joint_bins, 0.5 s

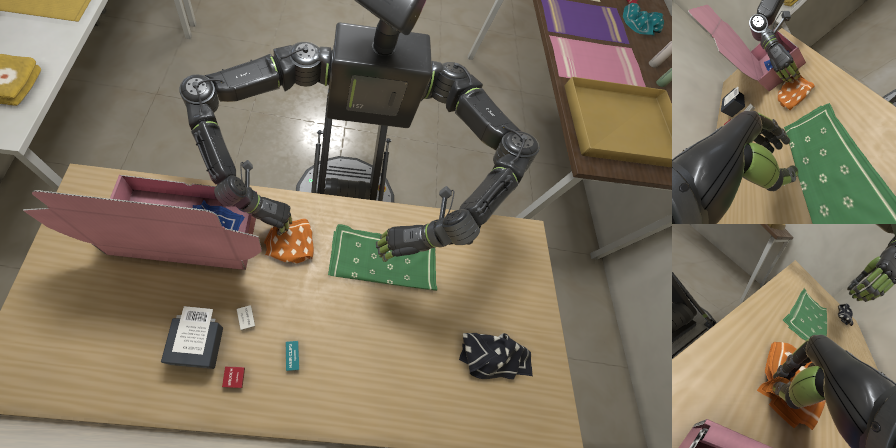R joints 85 64 -96 94 128 -62 -73, 447 -248 35, 1 9 -100, 2 100 9, 0, tips 15 34 124, 21 47 125, 6 49 126, -13 47 122, -28 49 110. L joints 102 29 -97 69 130 -70 -54, 544 80 163, -2 1 -100, -1 100 1, 34, tips 15 -22 125, 21 -72 126, 4 -71 126, -12 -72 122, -28 -74 109. Torso joints 328. Base. Camera 931 -145 1082, -43 6 -90, -7 99 10

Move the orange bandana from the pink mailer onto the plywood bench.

126 130 128 127 129 128 124 0 128 128 128 128 128 128 128 128 128 128 128 128 128 128 128 127 128 129 128 127 128 122 92 128 128 128 128 128 128 128 128 128 128 128 128 128 128 128 128 128 128 128
